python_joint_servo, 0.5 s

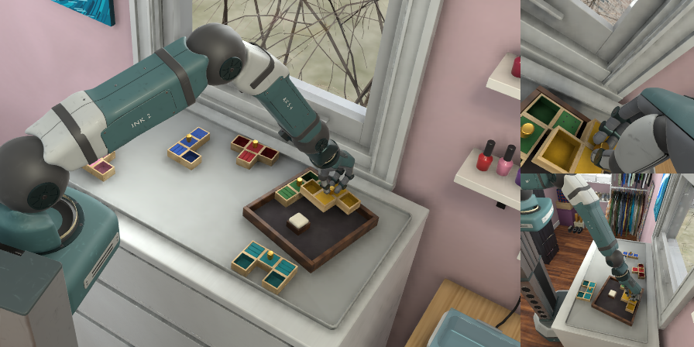R joints 35 66 79 1 1, 608 -365 80, -4 5 -100, 81 -59 -6, 5, tips 15 37 123, 23 56 124, 6 59 125. Torso joints 980. Base. Camera -573 -545 1222, 70 21 -69, 34 -94 6
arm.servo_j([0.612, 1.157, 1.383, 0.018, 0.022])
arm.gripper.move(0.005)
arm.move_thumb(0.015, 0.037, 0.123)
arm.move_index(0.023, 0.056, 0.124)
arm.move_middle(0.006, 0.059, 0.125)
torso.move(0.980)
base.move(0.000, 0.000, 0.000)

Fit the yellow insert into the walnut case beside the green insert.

arm.servo_j([0.609, 1.203, 1.351, 0.002, 0.021])
arm.gripper.move(0.000)
arm.move_thumb(0.015, 0.043, 0.122)
arm.move_index(0.023, 0.054, 0.123)
arm.move_middle(0.006, 0.055, 0.123)
base.move(0.000, 0.000, -0.001)
